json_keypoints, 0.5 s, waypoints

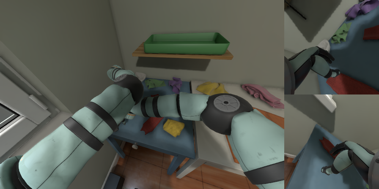R 453 255 797, 1 0 -100, 44 90 1, 49, tips 12 8 105, 18 70 105, 3 71 105. L 706 288 825, 0 1 -100, -99 11 0, 32, tips 13 -17 104, 18 -62 105, 3 -61 105. Base. Head 17 29. Camera 217 18 1259, 68 26 -68, 29 -95 -8
{"right": {"points": [451.1, 254.6, 916.6, 437.6, 223.9, 796.3, 468.1, 286.2, 797.0], "thumb": [12.5, 8.5, 104.7], "index": [17.8, 70.1, 105.4], "middle": [3.4, 70.8, 105.4]}, "left": {"points": [705.6, 287.2, 945.3, 679.8, 290.9, 825.3, 731.4, 285.3, 825.2], "thumb": [12.7, -16.9, 104.4], "index": [17.6, -61.7, 105.3], "middle": [3.3, -61.2, 105.1]}, "base": [0.0, 0.0, 0.000], "head": [0.300, 0.500]}

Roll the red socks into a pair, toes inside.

{"right": {"points": [452.7, 264.7, 913.0, 439.0, 232.6, 793.1, 469.5, 294.9, 793.0], "thumb": [12.3, 8.4, 104.7], "index": [17.8, 70.3, 105.4], "middle": [3.4, 70.8, 104.7]}, "left": {"points": [707.1, 297.3, 940.4, 680.8, 299.6, 820.4, 732.8, 294.0, 820.4], "thumb": [12.9, -16.5, 104.4], "index": [17.6, -62.3, 105.3], "middle": [3.2, -60.5, 105.1]}, "base": [8.9, 62.2, -0.017]}
